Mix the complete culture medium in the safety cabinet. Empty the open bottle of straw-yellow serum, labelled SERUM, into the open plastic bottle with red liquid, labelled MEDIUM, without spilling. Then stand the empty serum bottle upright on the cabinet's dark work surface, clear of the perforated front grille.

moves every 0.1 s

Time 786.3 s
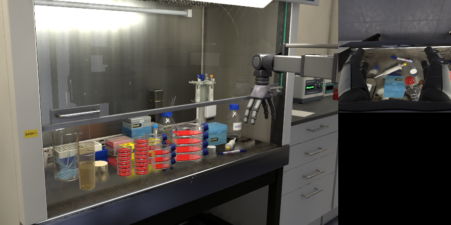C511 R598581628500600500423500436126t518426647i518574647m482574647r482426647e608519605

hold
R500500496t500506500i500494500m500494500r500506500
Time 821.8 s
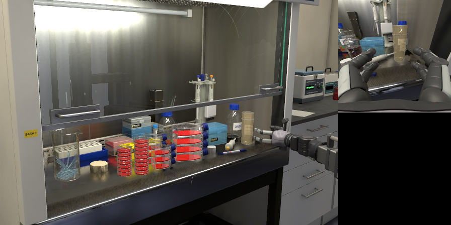C511 R609601648453501588588500547080t519452646i518548647m482548647r482452646e644600568

R502501493
hold
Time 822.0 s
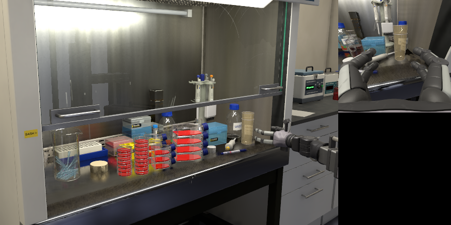C511 R610601645453501588588500547080t519452646i518548647m482548647r482452646e645600567

R500500500
hold
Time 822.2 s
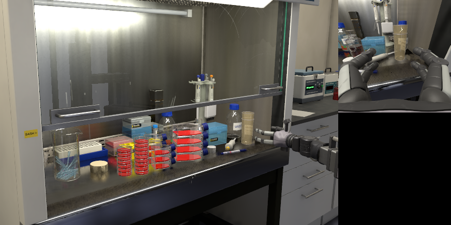C511 R610601645453501588588500547080t519452646i518548647m482548647r482452646e645600566

hold
hold
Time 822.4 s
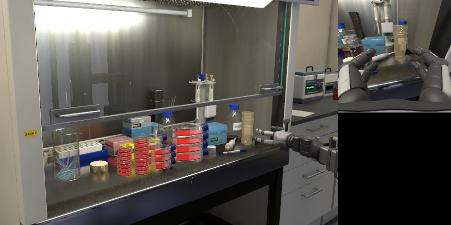C511 R610601645453501588588500547080t519452646i518548647m482548647r482452646e645600566

hold
hold
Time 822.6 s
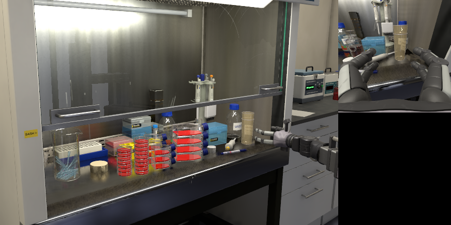C511 R610601645453501588588500547080t519452646i518548647m482548647r482452646e645600566

hold
hold
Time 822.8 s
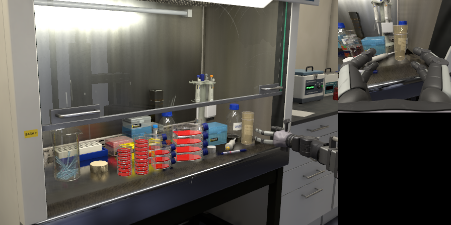C511 R610601645453501588588500547080t519452646i518548647m482548647r482452646e645600567

hold
hold
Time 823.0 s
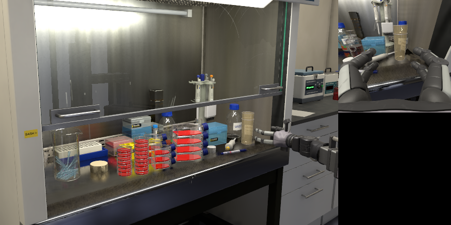C511 R610601645453501588588500547080t519452646i518548647m482548647r482452646e645600566

hold
hold
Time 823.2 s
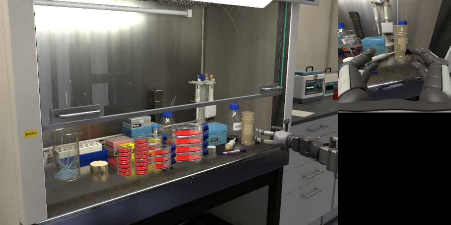C511 R610601645453501588588500547080t519452646i518548647m482548647r482452646e645600566

hold
hold
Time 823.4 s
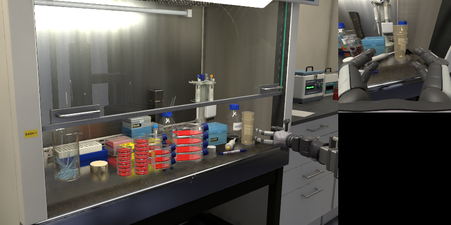C511 R610601645453501588588500547080t519452646i518548647m482548647r482452646e645600566

hold
hold
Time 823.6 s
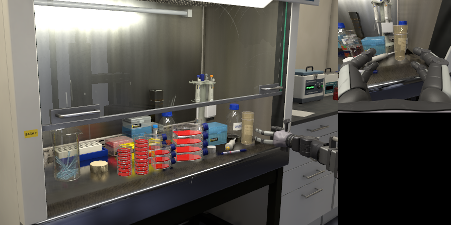C511 R610601645453501588588500547080t519452646i518548647m482548647r482452646e645600566

hold
hold
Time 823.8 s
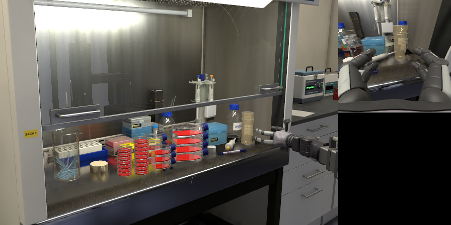C511 R610601645453501588588500547080t519452646i518548647m482548647r482452646e645600566

hold
hold
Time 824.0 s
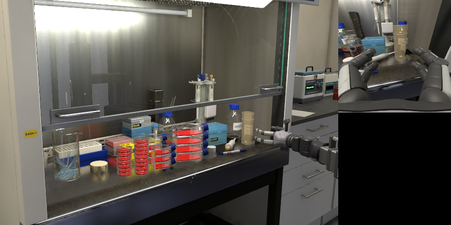C511 R610601645453501588588500547080t519452646i518548647m482548647r482452646e645600566

hold
hold
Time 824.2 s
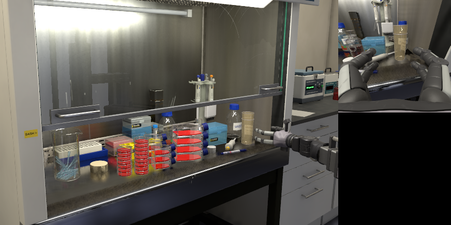C511 R610601645453501588588500547080t519452646i518548647m482548647r482452646e645600566

hold
hold
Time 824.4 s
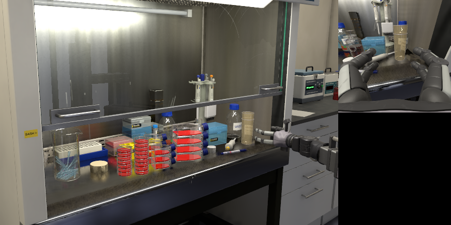C511 R610601645453501588588500547080t519452646i518548647m482548647r482452646e645600566

hold
hold
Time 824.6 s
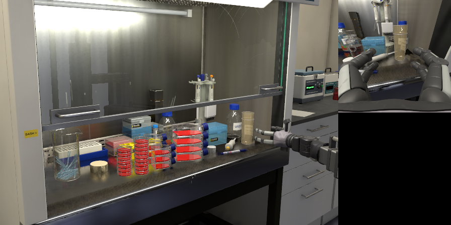C511 R610601645453501588588500547080t519452646i518548647m482548647r482452646e645600566

hold
hold
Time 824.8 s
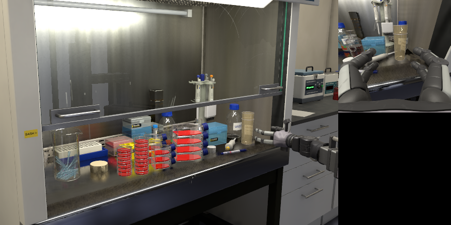C511 R610601645453501588588500547080t519452646i518548647m482548647r482452646e645600566

hold
hold
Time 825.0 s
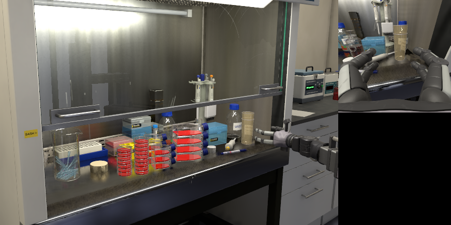C511 R610601645453501588588500547080t519452646i518548647m482548647r482452646e645600566

hold
hold
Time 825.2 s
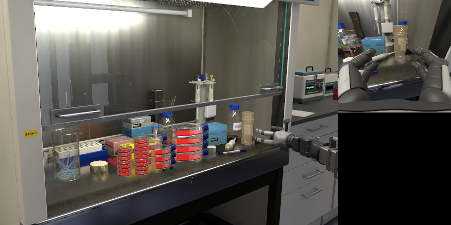C511 R610601645453501588588500547080t519452646i518548647m482548647r482452646e645600566

hold
hold
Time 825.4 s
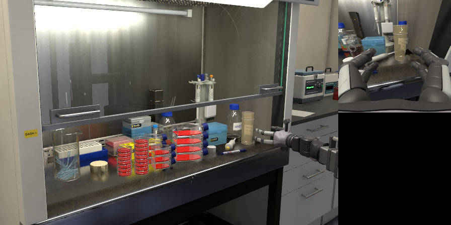C511 R610601645453501588588500547080t519452646i518548647m482548647r482452646e645600566

hold
hold
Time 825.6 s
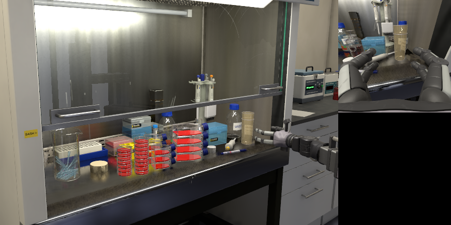C511 R610601645453501588588500547080t519452646i518548647m482548647r482452646e645600566

hold
hold
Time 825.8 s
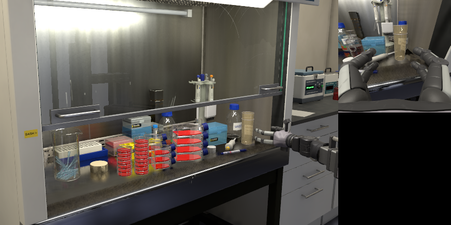C511 R610601645453501588588500547080t519452646i518548647m482548647r482452646e645600566

hold
hold
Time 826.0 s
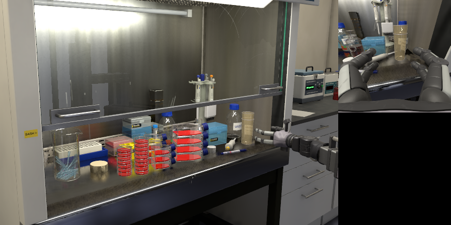C511 R610601645453501588588500547080t519452646i518548647m482548647r482452646e645600566

hold
hold
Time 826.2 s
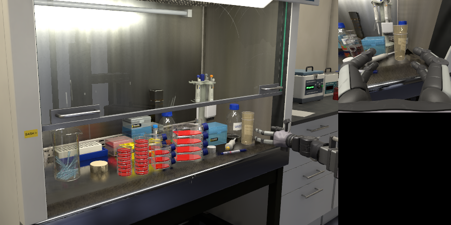C511 R610601645453501588588500547080t519452646i518548647m482548647r482452646e645600566

hold
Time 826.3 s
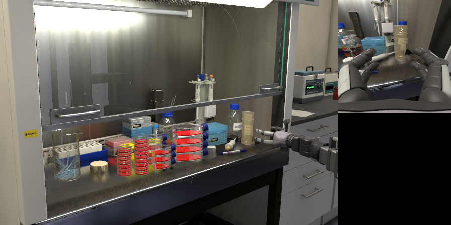C511 R610601645453501588588500547080t519452646i518548647m482548647r482452646e645600566

hold
hold
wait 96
done
